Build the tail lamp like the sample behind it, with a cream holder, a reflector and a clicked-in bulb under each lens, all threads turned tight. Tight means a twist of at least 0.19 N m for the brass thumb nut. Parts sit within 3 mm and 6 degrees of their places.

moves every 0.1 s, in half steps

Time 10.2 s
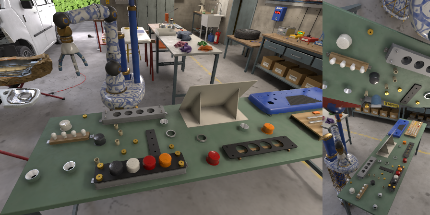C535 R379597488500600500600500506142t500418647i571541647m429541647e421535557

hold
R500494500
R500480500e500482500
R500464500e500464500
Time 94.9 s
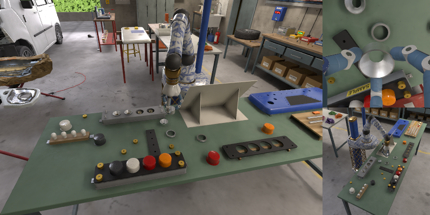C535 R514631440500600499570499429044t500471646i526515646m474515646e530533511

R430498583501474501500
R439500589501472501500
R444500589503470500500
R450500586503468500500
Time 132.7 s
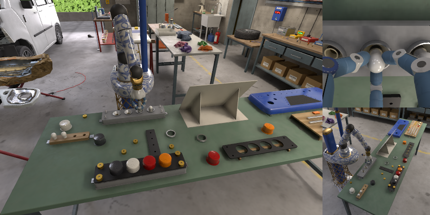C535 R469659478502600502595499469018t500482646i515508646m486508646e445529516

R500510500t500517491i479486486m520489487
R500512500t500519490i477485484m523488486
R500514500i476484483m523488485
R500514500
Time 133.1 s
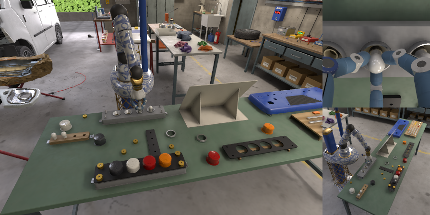C535 R469660478502600501595499469018t500482645i515508645m486508645e445530516

Rt500519490i475486484m523486484
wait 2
R500506500
R500500500
R500496500
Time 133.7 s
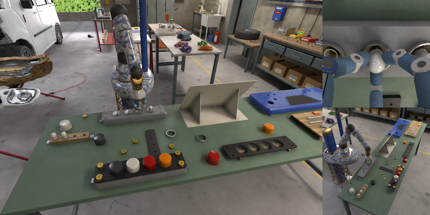C535 R469660478502600502595499469018t500482645i515508646m486508645e445529516

R500490500
Rt500514494i481489489m517490490
Rt500515492i479488487m519489488
Rt500518491i477487485m522488486
Rt500520489i475486482m524486483
Rt500515492i480489488m519489488
R500494500t500505498i493496497m507496497
R500496500t500499500i501500500m499500500
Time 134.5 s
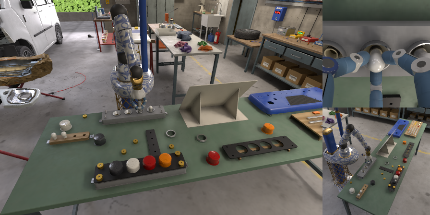C535 R469659478502600502595499469019t500482646i515508646m485508646e444529517

Rt500499500i501501500m499501500
Rt500499499i501501499m499501499
Rt500498499i501501499m498501499
R500500500t500497500i502501500m498501500
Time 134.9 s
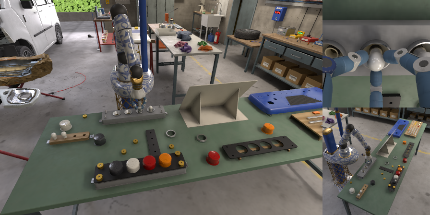C535 R469659478502600501595499469024t500479646i517510646m483509645e444529517

hold
Ri502502500m498502500
R500498500m497502500
R500484500i502501500m498501500
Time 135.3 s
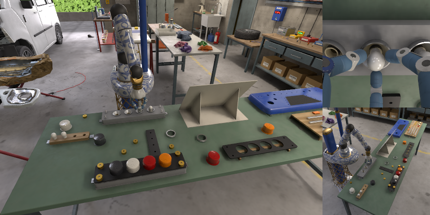C535 R469658478502600502595499469029t500477646i520511646m480511646e444529517

R497464500m498501501
R483442491
R465432481501500501500t500496501i503502501m496502501
R438452466501504501500i503502500
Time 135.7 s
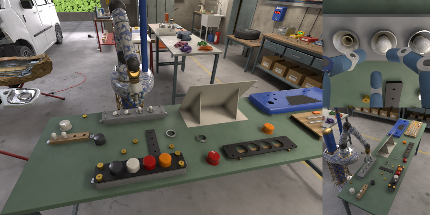C535 R464647475501600502595499469034t500475647i522512647m478513647e441525524

R415480451500508500500t500497500
R404496446500510500500
R401498446500510503500
R400500447500508503500
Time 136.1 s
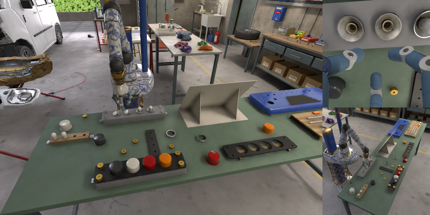C535 R444645464501600502592499462038t500473646i524513646m476514647e434526522

R401500446499508501500
R403500447499508501500
R403500447499506501500
R404500446499506501500e454526470
